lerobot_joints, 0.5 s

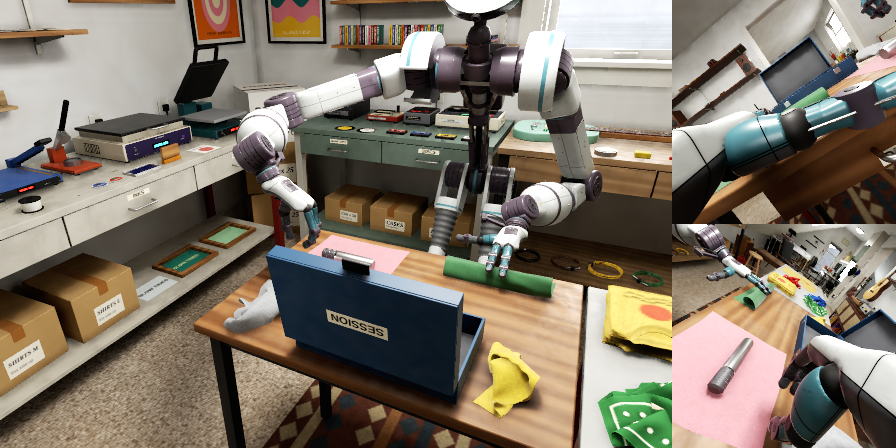R joints 86 56 -67 86 107 -70 -63, 732 -299 918, 0 0 -100, 11 99 0, 44, tips 21 26 153, 30 90 155, 6 90 154. L joints -7 20 -13 133 -27 -40 40, 485 189 768, 50 2 -87, -87 -2 -50, 119, tips 154 -2 40, 41 -176 121, 6 -187 129. Torso joints 475. Base. Camera 1655 294 1456, -80 -42 -42, -45 89 -2
{"right_j1.pos": 86.3, "right_j2.pos": 55.6, "right_j3.pos": -66.8, "right_j4.pos": 85.9, "right_j5.pos": 107.3, "right_j6.pos": -69.8, "right_j7.pos": -62.8, "right_grip.pos": 37, "right_thumb_x.pos": 21.4, "right_thumb_y.pos": 25.8, "right_thumb_z.pos": 152.9, "right_index_x.pos": 30.2, "right_index_y.pos": 90.1, "right_index_z.pos": 154.7, "right_middle_x.pos": 5.8, "right_middle_y.pos": 90.4, "right_middle_z.pos": 154.3, "left_j1.pos": -6.7, "left_j2.pos": 19.9, "left_j3.pos": -12.6, "left_j4.pos": 133.2, "left_j5.pos": -26.7, "left_j6.pos": -39.9, "left_j7.pos": 39.7, "left_grip.pos": 100, "left_thumb_x.pos": 154.4, "left_thumb_y.pos": -2.0, "left_thumb_z.pos": 39.6, "left_index_x.pos": 40.6, "left_index_y.pos": -175.6, "left_index_z.pos": 121.0, "left_middle_x.pos": 6.4, "left_middle_y.pos": -186.5, "left_middle_z.pos": 128.8, "t1.pos": 474.8, "forward.pos": 0.0, "left.pos": 0.0, "turn_left.pos": 0.0}

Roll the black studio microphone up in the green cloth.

{"right_j1.pos": 86.4, "right_j2.pos": 55.6, "right_j3.pos": -66.8, "right_j4.pos": 85.9, "right_j5.pos": 107.2, "right_j6.pos": -69.8, "right_j7.pos": -62.7, "right_grip.pos": 37, "right_thumb_x.pos": 21.5, "right_thumb_y.pos": 25.6, "right_thumb_z.pos": 152.9, "right_index_x.pos": 30.1, "right_index_y.pos": 90.2, "right_index_z.pos": 154.7, "right_middle_x.pos": 5.8, "right_middle_y.pos": 90.4, "right_middle_z.pos": 154.2, "left_j1.pos": -9.5, "left_j2.pos": 18.7, "left_j3.pos": -12.4, "left_j4.pos": 134.7, "left_j5.pos": -28.5, "left_j6.pos": -40.2, "left_j7.pos": 39.5, "left_grip.pos": 100, "left_thumb_x.pos": 154.5, "left_thumb_y.pos": -1.6, "left_thumb_z.pos": 39.4, "left_index_x.pos": 31.1, "left_index_y.pos": -173.5, "left_index_z.pos": 123.8, "left_middle_x.pos": 6.4, "left_middle_y.pos": -186.6, "left_middle_z.pos": 129.3, "t1.pos": 474.5, "forward.pos": 0.0, "left.pos": 0.2, "turn_left.pos": 0.0}
